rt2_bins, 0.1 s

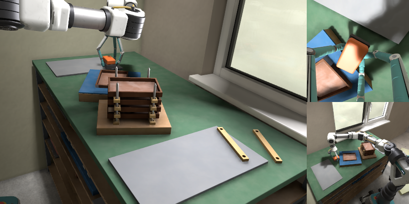R 548 -494 859, -7 5 -100, 33 -94 -7, 36, tips 0 -41 199, 4 15 194, -5 16 194. Base. Camera -738 -484 1290, 88 -17 -44, -15 -99 8

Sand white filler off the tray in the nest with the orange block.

0 128 128 128 128 128 128 224 128 128 128 129 128 128 128 127 128 128 128 128
